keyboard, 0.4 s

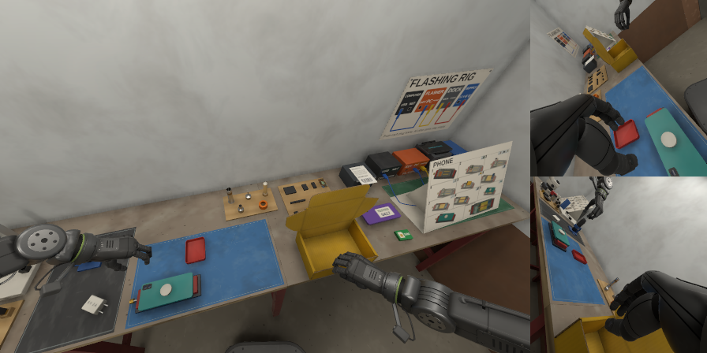R 206 582 188, -31 88 36, -76 -45 46, 11, tips 13 27 104, 18 51 106, 3 52 105, -10 52 102, -23 54 92. L -347 547 200, 0 100 -1, -91 0 -42, 42, tips 12 -12 104, 20 -66 106, 5 -66 105, -8 -34 55, -18 -33 50. Base. Camera 1507, 0 72 69, 100 0 0

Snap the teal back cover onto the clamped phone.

R> d30 f60 w4 i2 e14 j6
